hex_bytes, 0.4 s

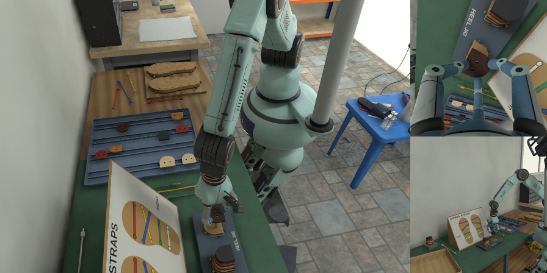R 24 691 427, 1 100 -1, -99 0 -17, 39, tips 0 -28 145, 24 14 146, -23 12 146. Base. Camera 797, 0 69 73, 100 0 0

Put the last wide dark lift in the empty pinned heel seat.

80A7FB82980480A7FBD44800800800800800800800800800800800800
